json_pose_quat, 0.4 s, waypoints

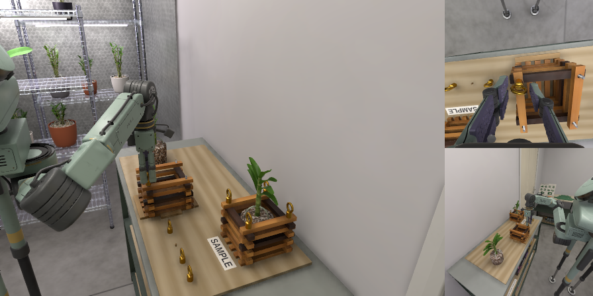R 529 -62 988, 0 0 -100, 12 99 0, 36. Base. Camera 396 -921 1454, 37 84 -41, 92 -39 2
{"arm": {"position": [0.529, -0.062, 0.988], "rotation": [0.000, -0.059, -0.998, 0.001], "gripper": 0.036}, "base": [0.000, 0.000, 0.000]}

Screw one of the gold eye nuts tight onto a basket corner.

{"arm": {"position": [0.530, -0.062, 0.988], "rotation": [0.000, 0.293, -0.956, 0.001]}}
